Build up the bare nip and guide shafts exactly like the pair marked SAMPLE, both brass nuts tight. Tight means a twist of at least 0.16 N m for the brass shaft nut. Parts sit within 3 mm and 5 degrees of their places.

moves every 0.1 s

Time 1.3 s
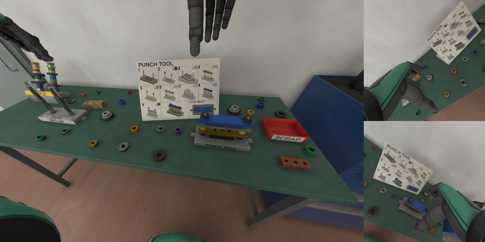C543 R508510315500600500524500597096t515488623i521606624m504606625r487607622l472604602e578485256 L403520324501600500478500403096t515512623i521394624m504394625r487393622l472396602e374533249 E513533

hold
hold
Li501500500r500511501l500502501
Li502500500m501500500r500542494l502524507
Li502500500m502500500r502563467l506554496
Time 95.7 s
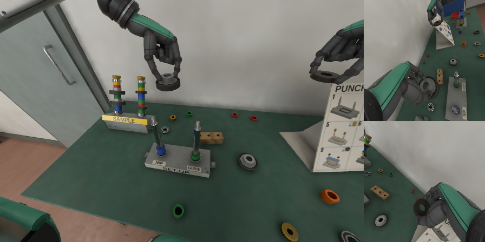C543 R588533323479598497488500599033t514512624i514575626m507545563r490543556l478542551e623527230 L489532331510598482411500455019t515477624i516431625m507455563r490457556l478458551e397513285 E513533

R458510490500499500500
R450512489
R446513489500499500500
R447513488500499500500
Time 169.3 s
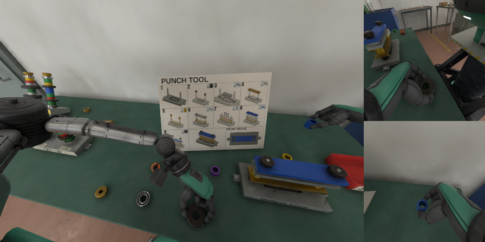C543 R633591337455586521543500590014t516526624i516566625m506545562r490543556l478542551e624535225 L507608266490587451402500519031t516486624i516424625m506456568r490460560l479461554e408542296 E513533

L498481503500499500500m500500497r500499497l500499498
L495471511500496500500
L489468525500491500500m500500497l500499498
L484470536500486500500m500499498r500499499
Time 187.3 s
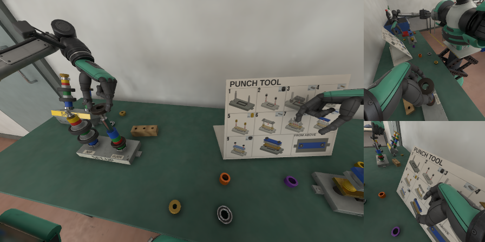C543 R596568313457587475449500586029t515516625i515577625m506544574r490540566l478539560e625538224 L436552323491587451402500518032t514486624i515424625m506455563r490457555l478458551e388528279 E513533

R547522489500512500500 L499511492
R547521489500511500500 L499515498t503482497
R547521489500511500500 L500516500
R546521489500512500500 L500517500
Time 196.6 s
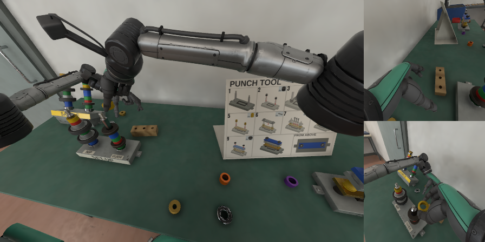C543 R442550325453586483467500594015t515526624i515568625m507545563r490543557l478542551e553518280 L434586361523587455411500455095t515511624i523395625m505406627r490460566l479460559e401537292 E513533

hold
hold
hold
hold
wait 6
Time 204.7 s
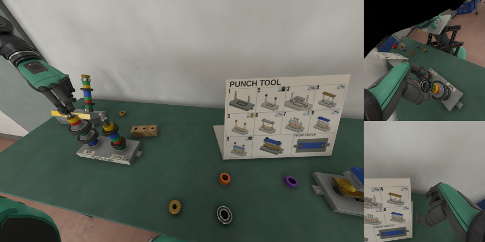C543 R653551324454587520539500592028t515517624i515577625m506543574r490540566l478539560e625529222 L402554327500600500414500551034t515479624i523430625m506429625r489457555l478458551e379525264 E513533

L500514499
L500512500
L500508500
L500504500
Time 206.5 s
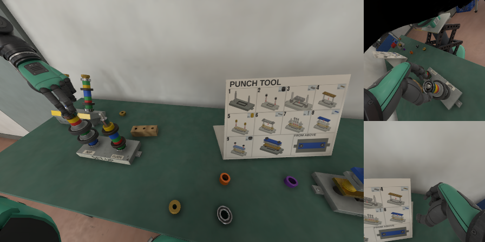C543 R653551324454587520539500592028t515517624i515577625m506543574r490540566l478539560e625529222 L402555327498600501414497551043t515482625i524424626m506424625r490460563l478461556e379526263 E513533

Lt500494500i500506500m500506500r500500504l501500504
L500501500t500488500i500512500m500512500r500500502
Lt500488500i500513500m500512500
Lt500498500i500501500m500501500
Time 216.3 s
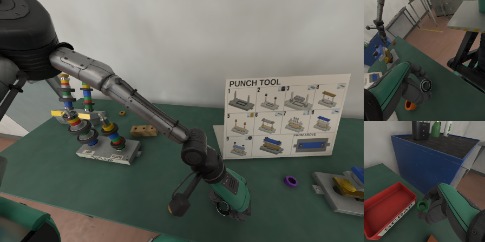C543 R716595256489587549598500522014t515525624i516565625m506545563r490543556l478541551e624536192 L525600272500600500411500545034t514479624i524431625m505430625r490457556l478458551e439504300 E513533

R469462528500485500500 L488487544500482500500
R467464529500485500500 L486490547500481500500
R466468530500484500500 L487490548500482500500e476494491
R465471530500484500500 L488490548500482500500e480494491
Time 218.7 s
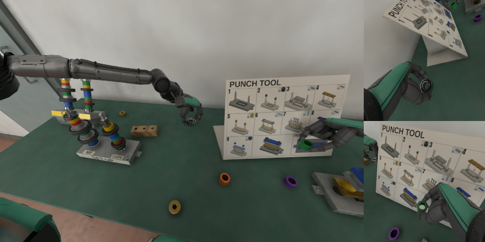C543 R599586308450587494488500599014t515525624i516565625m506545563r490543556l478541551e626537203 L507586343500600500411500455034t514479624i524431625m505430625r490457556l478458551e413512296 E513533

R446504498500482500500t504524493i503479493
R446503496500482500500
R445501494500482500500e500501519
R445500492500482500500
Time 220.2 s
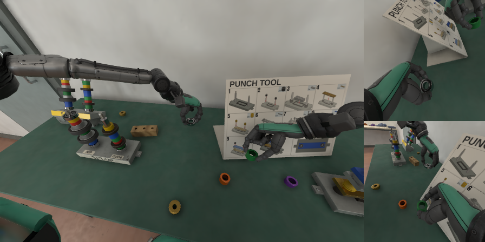C543 R554586301460587470440500580014t517526624i516566626m506545563r490543556l478541551e625540222 L507586343500600500411500455034t514479624i524431625m505430625r490457556l478458551e413512296 E513533

R501501500t501523493i503478492
hold
hold
hold
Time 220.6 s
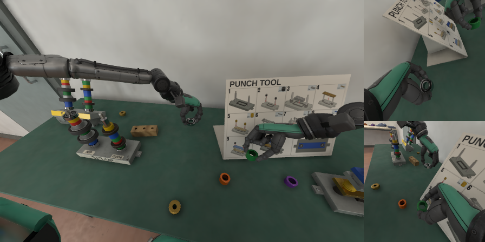C543 R554586301460587470440500580014t516526624i515566626m506545563r490543556l478541551e625540222 L507586343500600500411500455034t514479624i524431625m505430625r490457556l478458551e413512296 E513533

R500497500 L501496499e499504501
R500490500501500500500e499499499 L501489499501500500500e492513500
R499481500e497499497 L500481499e489519500
R499475499e495496497 L499474500501500500500e491516498
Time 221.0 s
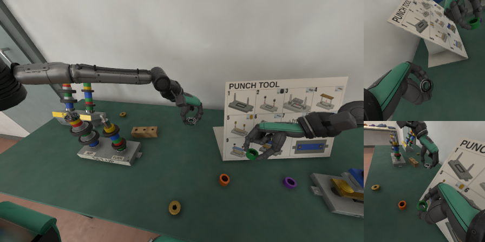C542 R554585302460587471440500580014t516526624i515566626m506545563r490543556l478541551e624542222 L507585343500600500411500455034t514479624i524431625m505430625r490457556l478458551e411518296 E513533

R500471499e495490497 L499470500e495508496
R500475499e495489498 L499475499e498503496
R500478500e495489499 L500479500e500500496
R500480500e495490499 L500480501e502498496
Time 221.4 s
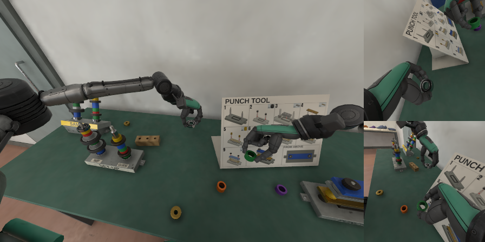C539 R555586307460587471441499580014t516526624i515566626m506545563r490543556l478541551e624550226 L508586349500600501411500455034t514479624i524431625m505430625r490457556l478458551e411533300 E513533

R500480500e494491499 L500480501e502499496
R500480500e493492500 L500480500e503501496
R500483500e493494500 L501483500e505503496
R500491500e492499500 L500491500e505509496
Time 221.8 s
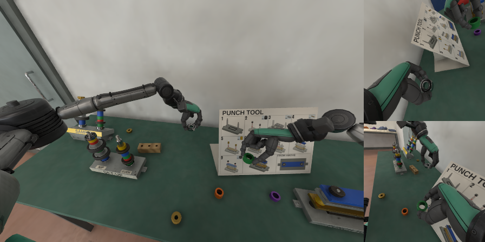C538 R556588311460587471441500581014t516526624i515566626m506545563r490543556l478541551e622557229 L510588352500600501411500455034t514479624i524431625m505430625r490457556l478458551e413544302 E513533

Re494505500 Le504513497
L500501500
hold
L500498500500500500500
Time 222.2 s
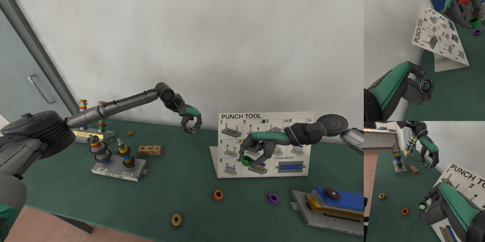C537 R556591312460587471441500580014t516526624i515566626m506545563r490543556l478541551e620562230 L510591353500600500411500455034t514479624i524431625m505430625r490457556l478458551e414550302 E513533

hold
R500499499 L500498499 B500501500
B499507500
B498516500
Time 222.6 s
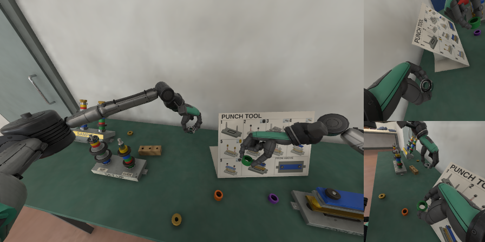C537 R556591312460587471441499580014t516526624i515566626m506545563r490543556l478541551e620561230 L509590353500600500411500455034t514479624i524431625m505430625r490457556l478458551e413549302 E513533

B497526500
B496534500
B495542500
B494548500
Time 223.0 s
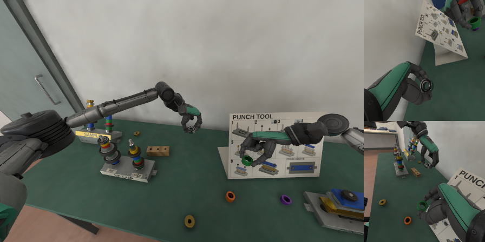C537 R556591312460587471441500581014t516526624i515566626m506545563r490543556l478541551e618561230 L510590353500600500411500455034t514479624i524431625m505430625r490457556l478458551e411549303 E513533

L499499500t500476494m501511497 B494553500
B494556501
B494558501
B493558500
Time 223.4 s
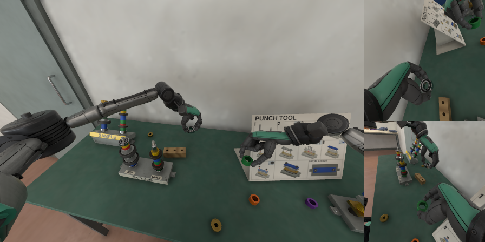C537 R557591312460587471441500580014t516526624i515566626m506545563r490543556l478541551e620561230 L510590353500600500411500455034t512479624i524431625m507430626r490457556l478458551e414549302 E513533

Lt504477494m500512496 B493557500
B493554500
B494550501
Rt500523493 B495545500
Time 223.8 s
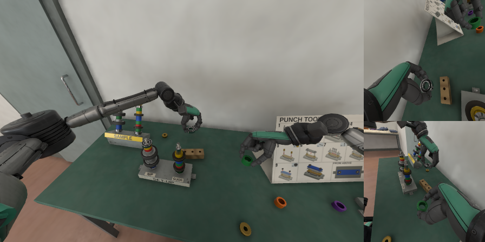C537 R557591312460587471441500580014t516526624i515566626m506545563r490543556l478541551e619561230 L510590353500600500411500455034t513479624i524431625m507430626r490457556l478458551e412549303 E513533

B496539500
B497531500
B497522501
B498513500
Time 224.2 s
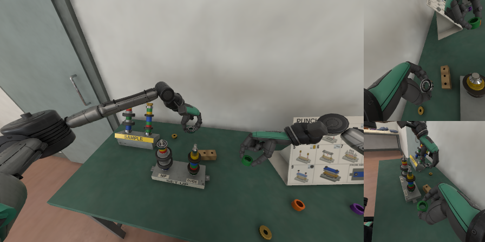C537 R557590311460587471441500580014t514526624i515566626m506545563r490543556l478541551e622561229 L510590353500600500411500455034t513479624i524431625m507430626r490457556l478458551e415549302 E513533

hold
Rt503523493
Lt504477494i498512497m499512495
hold
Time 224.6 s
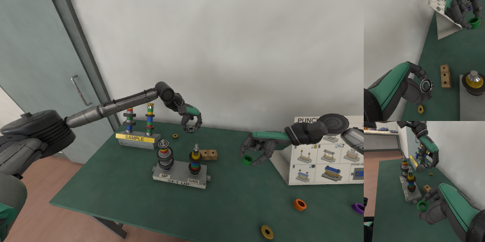C537 R556591312460587471441500580014t514526624i515566626m506545563r490543556l478541551e620561230 L510590353500600500411500455034t514479624i524431625m507430626r490457556l478458551e414549302 E513533

hold
hold
hold
hold
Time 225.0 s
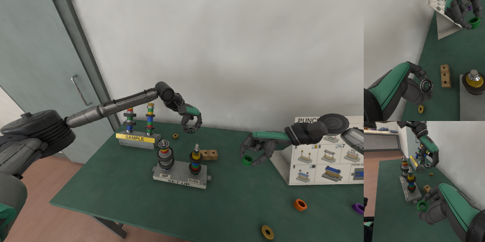C537 R557591312460587471441500580014t514526624i515566626m506545563r490543556l478541551e621561230 L510590353500600500411500455034t515479624i524431625m506431625r490457556l478458551e415549302 E513533

E500501
E496514
Rt504523493 E490540
E483568
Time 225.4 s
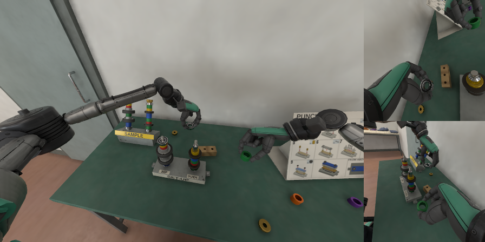C540 R555589313460587470440500580014t514526624i515566626m506545563r490543556l478541551e620560232 L508589354500600500411500454034t515479624i524431625m506431625r490457556l478458551e413548302 E512536

E479582
E482572
hold
hold
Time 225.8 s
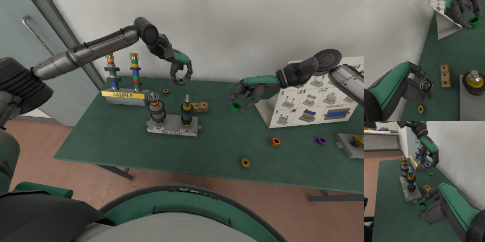C556 R549583320462587467434500575014t515526624i515566626m506545563r490543556l478541551e620554244 L499583358500600500415500448034t515479624i524431625m506431625r490457556l478458551e408542299 E508552

hold
hold
hold
Lt501476494m500511497
hold
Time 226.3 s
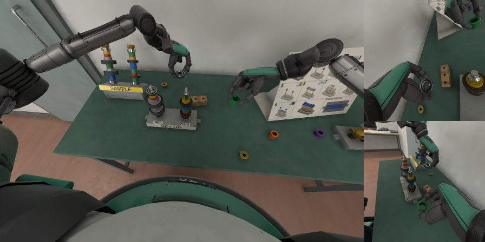C559 R548582321463587467433500575014t515526624i515566626m506545563r490543556l478541551e620553246 L498582358500600500415500447034t515479624i524431625m506430625r490457556l478458551e407541299 E508555

R495498501500502500500 L501497503
R484494503500508500500 L502491511
R473489505500514500500 L503484520
R466487506500518500500 L505478528
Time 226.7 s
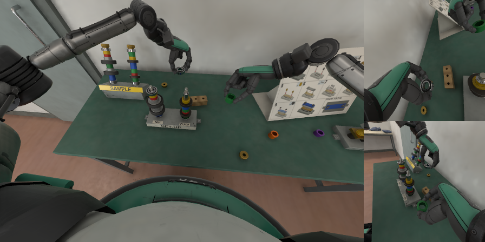C559 R542580323460587471442500581014t515526624i515566626m506545563r490543556l478541551e619553247 L498579363500600500415500447034t515479624i524431625m506430626r490457556l478458551e410540301 E508555

R464486506500520500500 L506477530
R463486507500520500500 L505481525
R463486507500520500500 L503487517
R462486506500520501500 L501493508
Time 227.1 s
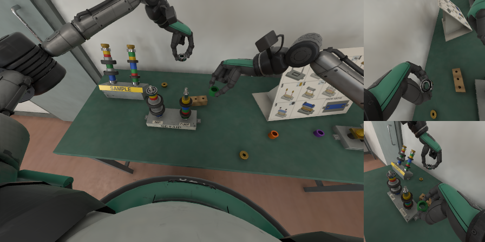C559 R527574326454587483467500594014t515526624i515566626m506545563r490543556l478541551e616553253 L500571373500600500415500447034t515479624i524431625m506430626r490457556l478458551e419537305 E508555

R463486506500519501500
R468487506500517500500
R476490505500514500500
R488495502
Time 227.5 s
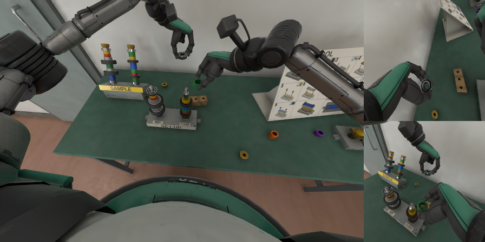C559 R514569329451587494488500599014t516526624i515566626m506545563r490543556l478541551e608556264 L500570374500600500415500447034t515479624i524431625m506430626r490457556l478458551e419536305 E508555

R497498500
hold
hold
hold
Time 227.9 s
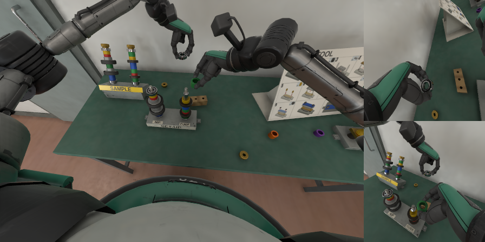C559 R512569330450587496492500600014t516526624i515566626m506545563r490543556l478541551e607556265 L500571374500600500415500447034t515479624i524431625m506430626r490457556l478458551e419537305 E508555

hold
R499500500 L499499500
hold
L499499499
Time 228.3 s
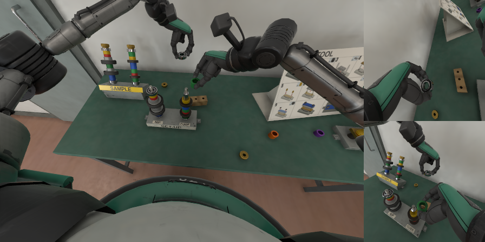C559 R512569330450587496492500600014t516526624i515566626m506545563r490543556l478541551e607556265 L500570374500600500415500447034t515479624i524431625m506430626r490457556l478458551e419536305 E508555

hold
hold
R490501499
R481504499500501500500
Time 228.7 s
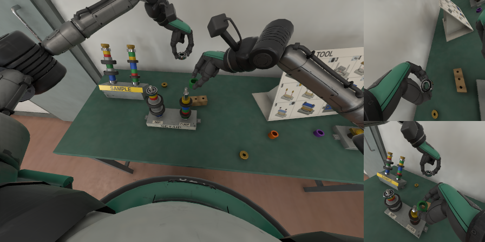C559 R511569330450587496492500600014t516526624i515566626m506545563r490543556l478541551e607556266 L500570374500600500415500447034t515479624i524431625m506430626r490457556l478458551e419537305 E508555

R480505499
R486506499
R493510499
R498515499
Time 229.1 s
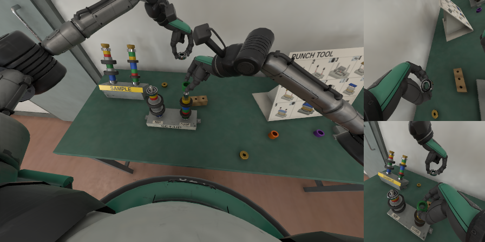C559 R505572329450587496493500600014t516526624i515566626m506545563r490543556l478541551e603559269 L500571374500600500415500447034t515479624i524431625m506430626r490457556l478458551e419536305 E508555

R500515500e502503496
R500515500
R500517500
R500519499
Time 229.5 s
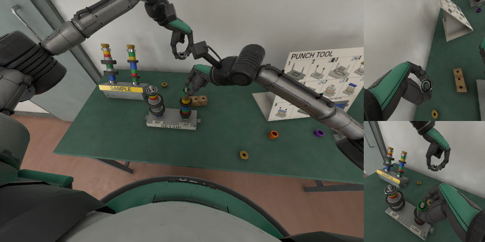C559 R504580329450587496493500600014t516526624i515565625m506545563r490543556l478541551e603561267 L500570374500600500415500447034t515479624i524431625m506430626r490457556l478458551e419537305 E508555

R500517500
R500513500
R500507500
L500499500
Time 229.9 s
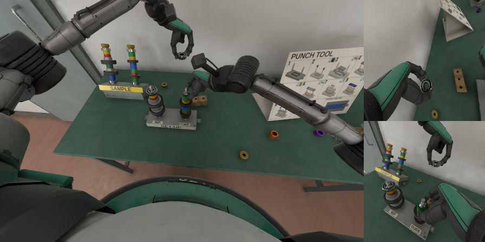C559 R504585329450587497493500600014t516526624i515565625m506545563r490543556l478541551e603563265 L500570374500600500415500447034t515479624i524431625m506430626r490457556l478458551e419537305 E508555

Rt501523493
hold
Rt500517495i502483495 L500500498500499500500
Rt500506499i501494499 L499499489500496500500
R503500501t500499500i500501500 L497499477500494500500
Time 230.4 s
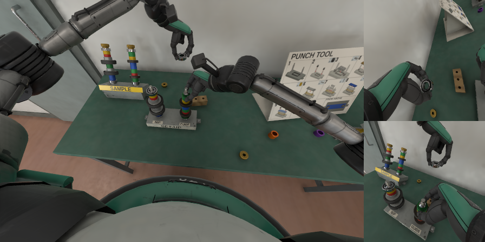C559 R504585329450587496493500600016t516525625i515566626m506545563r490543556l478541551e603563265 L500570371500600500417500444034t514479624i524431625m506430626r490457556l478458551e417537305 E508555

R515496501t500499500i500501500 L495499465500490500500e474497488
R529491502500499500500t500499500i500502500 L495499457500488500500e472495486
R542485503500494500500t500498500i500503500 L496498454500487500500
R550483503500488500500t500493500i500508500m500499505r500498503l500499502 L496498453499487500500
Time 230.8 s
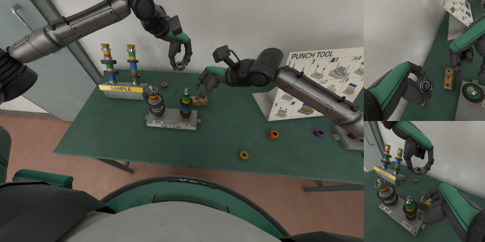C559 R515582330451587495489500599018t516523625i515568626m506545563r490543556l478541551e610558259 L498570356500600501426501433034t514479624i524431625m506430626r490457556l478458551e406535299 E508555

R552483507500484500500t499491500i500511500m500498507r500497504l501498505 L496499454499487500500
R550485511500482500500m500498507r500498507l500499504 L496499456499487500500
R546487515500481500500m500500506 L496499464499490501500
R541489515500480500500m500501504r500499503l500500502 L497499475499493501500
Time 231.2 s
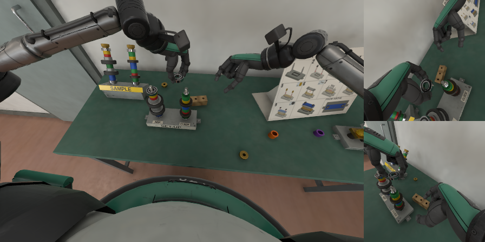C559 R536575334453587483466500594031t515515625i515579626m506542571r490540563l478540556e617551253 L496569338500600500439501421034t514479624i524431625m506430626r490457556l478458551e400535295 E508555

R532490511500479501500m500501503r500500502 L498500488499496500500
R523491507500480501500r500500502 L499500496
R518493504500481500500r500500502l501500502
R516493502501483499500
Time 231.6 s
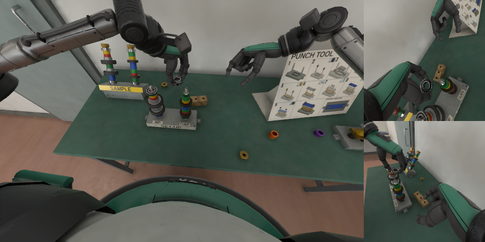C559 R549571337460586469438500579032t515514625i515579626m506543574r490540565l479539558e615551257 L496569334500600500442500419034t514479624i524431625m506430626r490457556l478458551e399535294 E508555

R510495500501489499500r500500501 Li499512497m500512495
Rl500500501
hold
hold
Rt500499500i500502500m500500501
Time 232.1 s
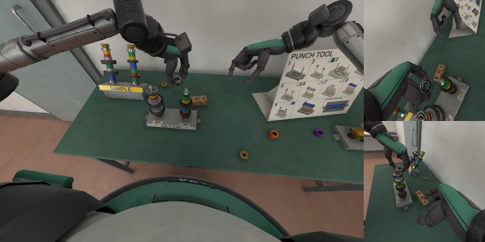C559 R551571337463587467433500574032t515514625i515579626m506543574r490540566l479539559e614550260 L496569334500600500442500419033t514479624i525431625m507430625r490457556l478458551e399535294 E508555

Rt500494501i501508501m499501512
Rt500485501i504518501m498512533
Rt500478499i507521499m499542546
Rt500481497i507517497m501555535
